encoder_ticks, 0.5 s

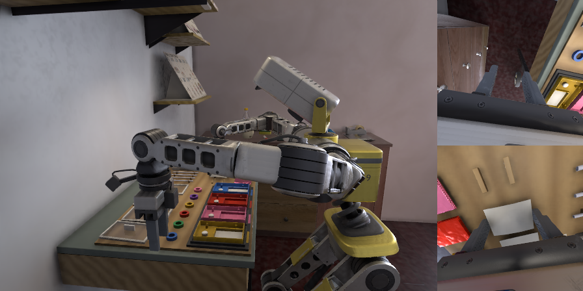R joints 108 75 -110 109 -86 86 -49, 396 -365 27, 0 0 -100, 99 -14 0, 79. L joints 126 56 -121 83 -71 93 18, 473 369 138, -1 0 -100, -7 -100 0, 46. Torso joints 276. Base. Camera 296 911 479, 8 -97 -24, -100 -8 -2
3278,2900,798,3284,1066,3028,1486,79,3483,2687,672,2995,1243,3104,2252,46,276,0,0,2048

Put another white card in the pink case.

3293,2899,811,3286,1078,3053,1490,78,3483,2687,672,2995,1243,3104,2252,46,276,0,0,2048
